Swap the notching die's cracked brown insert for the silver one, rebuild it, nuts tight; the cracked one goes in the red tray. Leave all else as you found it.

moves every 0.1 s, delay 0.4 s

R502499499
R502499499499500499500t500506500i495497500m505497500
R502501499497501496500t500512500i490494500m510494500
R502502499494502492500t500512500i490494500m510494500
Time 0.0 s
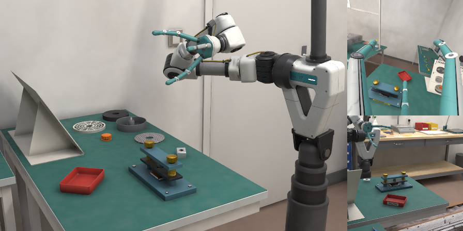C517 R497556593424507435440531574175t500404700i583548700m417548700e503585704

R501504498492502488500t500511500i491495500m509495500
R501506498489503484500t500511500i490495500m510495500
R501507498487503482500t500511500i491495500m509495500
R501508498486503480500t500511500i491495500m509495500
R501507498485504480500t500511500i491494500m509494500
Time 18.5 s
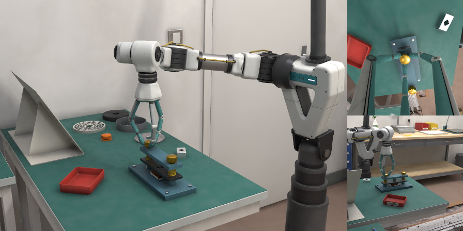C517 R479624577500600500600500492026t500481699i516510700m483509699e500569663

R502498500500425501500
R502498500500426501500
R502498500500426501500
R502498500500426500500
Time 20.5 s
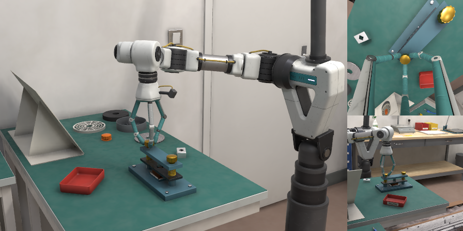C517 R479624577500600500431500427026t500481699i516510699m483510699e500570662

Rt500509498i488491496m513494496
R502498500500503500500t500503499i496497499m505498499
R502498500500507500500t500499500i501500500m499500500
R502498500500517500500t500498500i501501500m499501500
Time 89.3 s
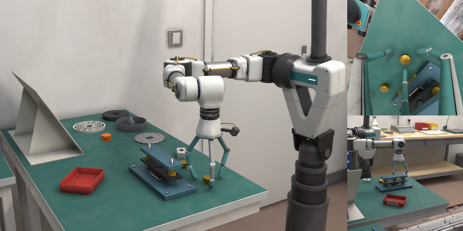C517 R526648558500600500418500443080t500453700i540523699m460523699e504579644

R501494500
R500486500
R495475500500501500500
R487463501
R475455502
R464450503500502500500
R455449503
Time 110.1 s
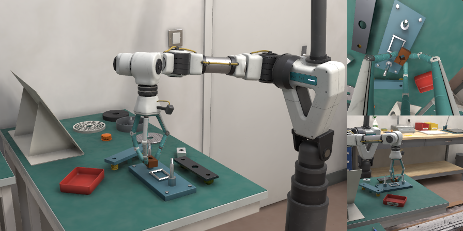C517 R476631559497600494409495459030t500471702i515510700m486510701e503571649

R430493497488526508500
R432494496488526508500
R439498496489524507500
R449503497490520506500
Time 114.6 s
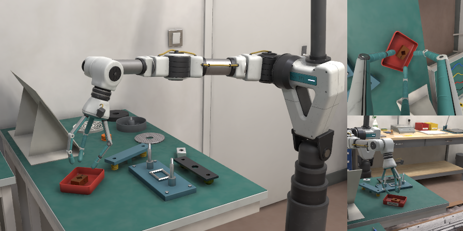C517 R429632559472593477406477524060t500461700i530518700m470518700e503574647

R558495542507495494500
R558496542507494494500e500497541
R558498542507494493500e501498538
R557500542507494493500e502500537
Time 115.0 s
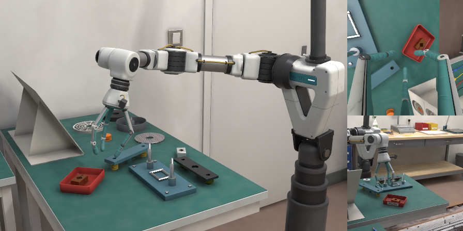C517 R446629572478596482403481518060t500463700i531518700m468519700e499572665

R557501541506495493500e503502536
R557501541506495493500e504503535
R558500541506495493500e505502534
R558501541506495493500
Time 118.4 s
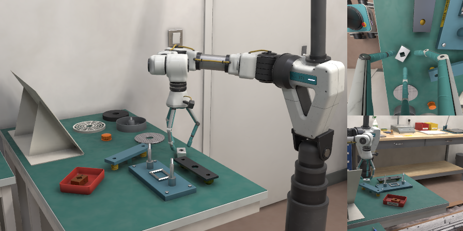C517 R503642615500600500400500495060t500463700i531518700m468519700e502577703

hold
hold
hold
Rt500514500i490494500m510494500
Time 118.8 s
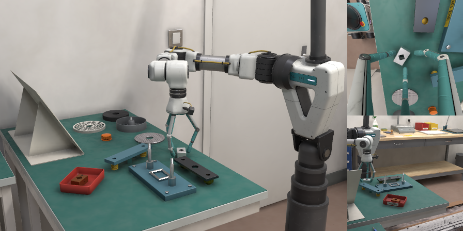C517 R503646615500600500400500494060t500463700i531518700m468519700e502578703

Rt500516500i485491500m515491500
Rt500516500i486492500m514491500
Rt500518498i489492499m512492499
Rt500521496i486488497m515488497
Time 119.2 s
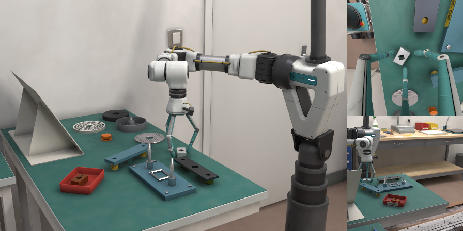C517 R503647615500600500400500494060t500464700i531518700m469518700e502578703

Rt500525493i484484495m516484495
Ri484479493m516479493
Rt500524492i486475492m514476492
Ri488473492m512473492
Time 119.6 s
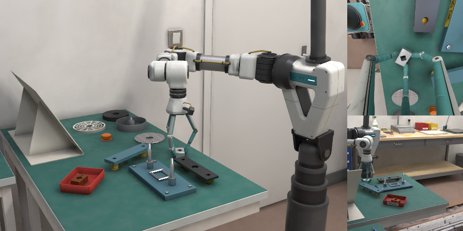C517 R503646615500600500400500494037t500474702i519514701m480514701e502578703

hold
hold
hold
R502492500
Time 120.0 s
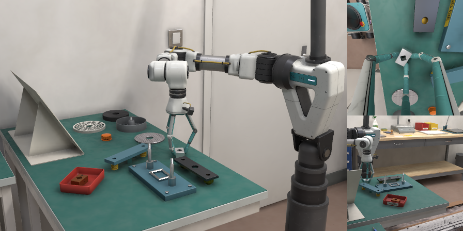C517 R503646614500600500400500494032t500474702i516512701m484512701e502578703

R502483499
R500472494500499500500
R497465486500497500500
R493463470500492500500
R488465456500488500500
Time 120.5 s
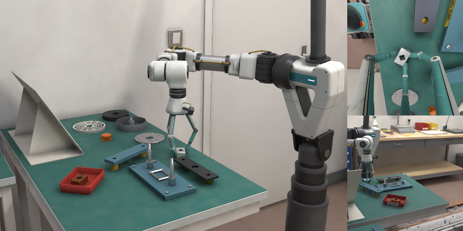C517 R503646615500600500400500494032t500471702i516510701m484509701e502578703

R485467444500485499500
R483468438500484499500
R483468436500484499500
R482469435500483500500e502481435
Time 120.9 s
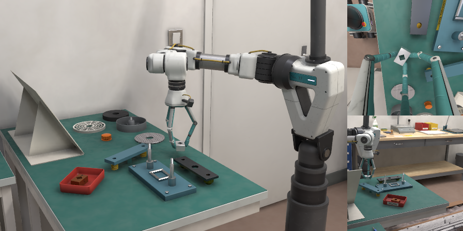C517 R501637611500600500400500491032t500470702i516509701m484509701e501575699

R482471435500483500500e506481433
R482478435500483500500
R484499438500484500500
R485520445500486500500
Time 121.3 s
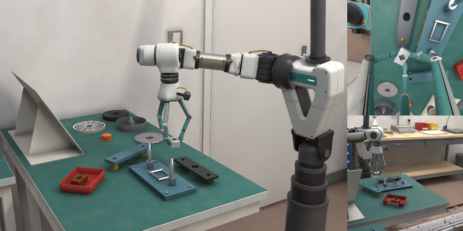C517 R497629595502600501403502477032t500470702i516509701m484509701e499570679

R489535459499489500500
R492539472499493500500
R496534485
R499526493
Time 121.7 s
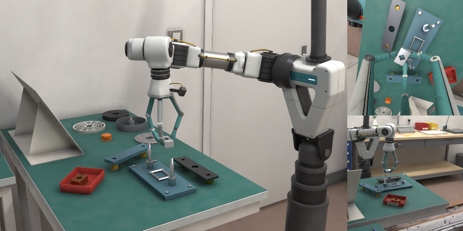C517 R490621572503600502410503457032t500471702i516509701m484509701e501565657

R501515498
R502507500
hold
hold
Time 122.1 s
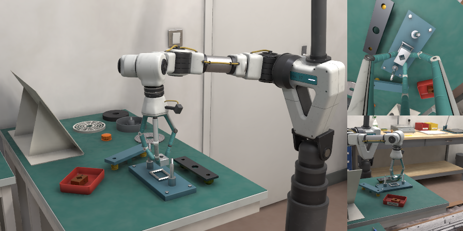C517 R487631561503600502414504449032t500471702i516509701m484509701e503571646

hold
hold
R502502500
R502507500499501499500
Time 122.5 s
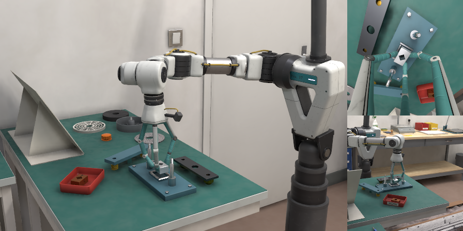C517 R486637560503600501415503448032t500470702i516509701m484509701e503573646

R502510500
R501510500
R502506500500500500500
hold
hold
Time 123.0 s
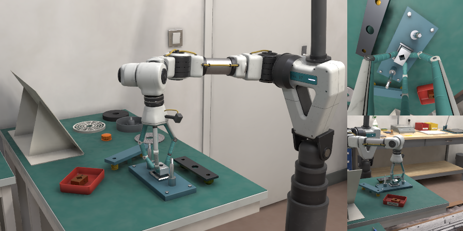C517 R486638560503600501414503448032t500470702i516509701m484509701e503573647

Rt500508498i499500499m501500499
R502500500t500503500i499500500
Rt500499500i501500500m500499500
Rt500498500m499498500
Rt500498500i502499500m498499500
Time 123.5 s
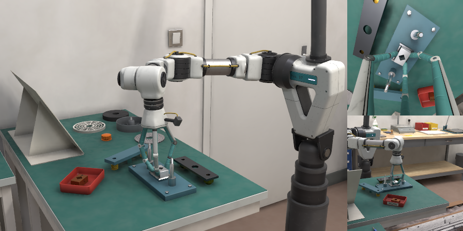C517 R486641560504600501414504449032t500471702i516509701m484509701e503575647

Rt500498500i503500500m498500500
Rt500496499i507502499m494502499
Rt500494498i513506499m487506499
Rt500491498i516508499m483509499
Rt500494499i510506500m489506500
Rt500499500m496502500
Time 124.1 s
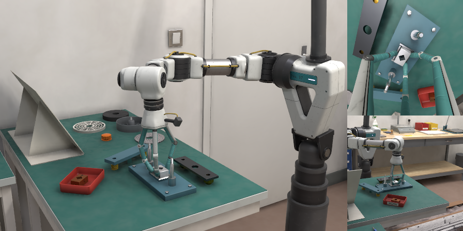C517 R486641560504600501414504449037t500468702i518511701m482511701e503575647

Rt500503500m501500500
Ri499500500
hold
R501498500
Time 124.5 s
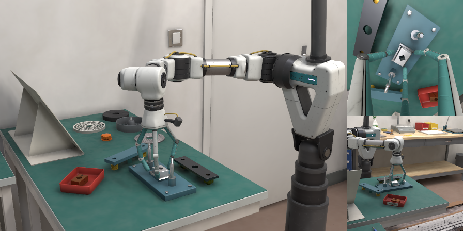C517 R486641560504600501414504449067t500458700i534519700m466520700e503575647

R502493500499499502500
R504489501499499504500
R507486503
R508487504
R507490504
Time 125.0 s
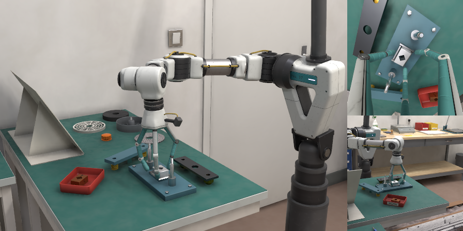C517 R486641560504600501414504449065t500461700i534520700m466520700e503575647

R504494502500500501500
hold
hold
hold
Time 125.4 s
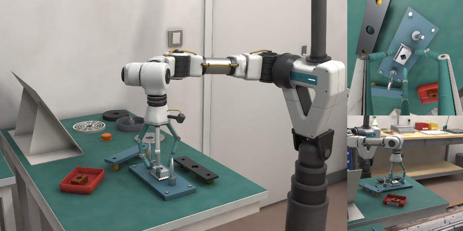C517 R487638561500600500415500448065t500461700i533520700m466520700e502573649

Rt500503500i497498500m503498500
R502499500t500509500i492495500m507495500
Rt500513500i489493500m511494500
R502500500t500513500i489493500m511494500
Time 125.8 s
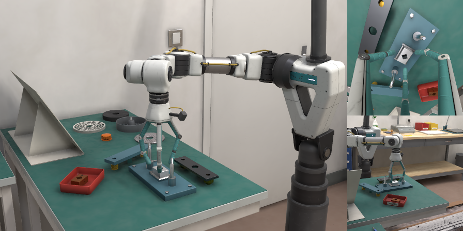C517 R488637562500600500415500448065t500461700i533520700m466520700e502572650

Rt500513500i489493500m511494500
R501501500t500507500i494497500m506496500
R501502500t500511496i486492495m514492495
R501503500t500503500i497499500m502499500
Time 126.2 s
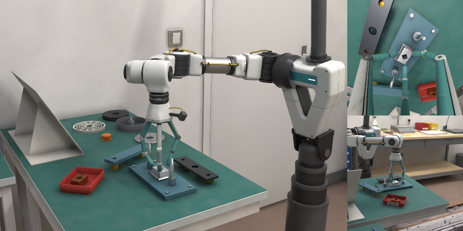C517 R488637562500600500415500448044t500472700i524514700m475514700e502572650

R502504500t500505499i494497498m506497498
R502504500t500517494i480489491m520488491
R502506500t500502499i497498499m503498499
R501507500t500494503i507504504m493504504
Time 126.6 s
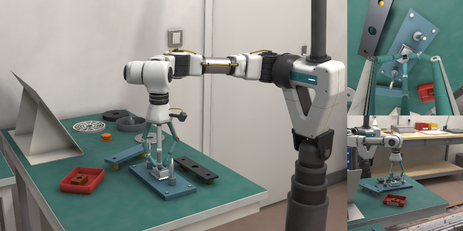C517 R488637562500600500415500448014t500486698i511506698m489507697e502573650

R501507500t500491504
R502509500t500491504i509506504m492506504
R502512499t500490503i510506504m492505504
R502514499t500488503i511507504m491506504
